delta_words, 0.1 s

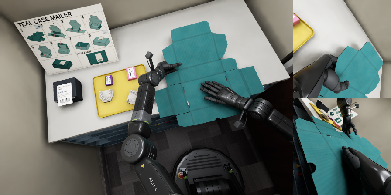R 266 883 276, -22 95 20, -72 -30 63, 32, tips 55 104 74, 27 145 95, 4 156 98, -17 147 95, -40 121 88. L 71 785 448, 90 26 35, 43 -70 -57, 44, tips 15 -18 124, 21 -77 126, 4 -77 125, -12 -77 121, -27 -79 109. Base. Camera 1704, -10 94 32, 99 10 0

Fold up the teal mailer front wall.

R right 3 down 14 near 5 tipnear 1 tipright 1 close 3t500499501i500499501m500496504r499498503l500502497 L up 1 away 1 tipaway 0 close 1t500500500i500501499m500500500r500500500l500499500 B500500500
